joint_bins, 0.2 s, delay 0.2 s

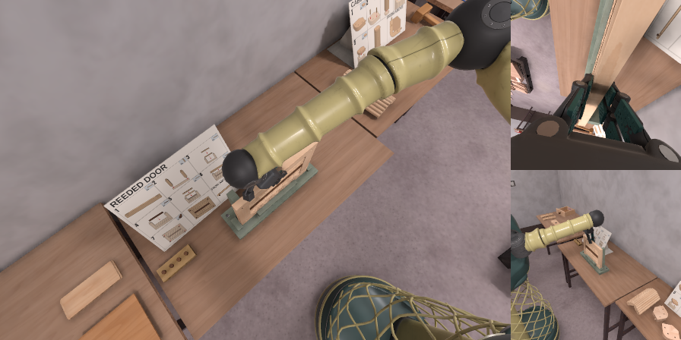R joints 106 37 57 96 95 94 -13, 744 -284 267, -20 -44 -88, 92 -40 -1, 22. Torso joints 770. Base. Camera 660 -18 952, 19 -34 -92, -90 -44 -3

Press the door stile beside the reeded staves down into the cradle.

128 128 128 128 128 128 128 104 128 128 128 128
